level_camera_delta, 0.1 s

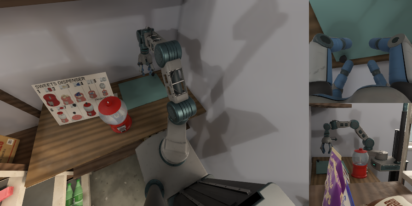R -67 552 684, 0 100 -1, -84 1 54, 54, tips 0 -36 157, 37 0 157, 0 37 157, -37 0 157. Base. Camera 706, 0 83 56, 100 0 0

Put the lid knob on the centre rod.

R523531556501482500501t500501500i500500499m500500500r500500500 B500500500
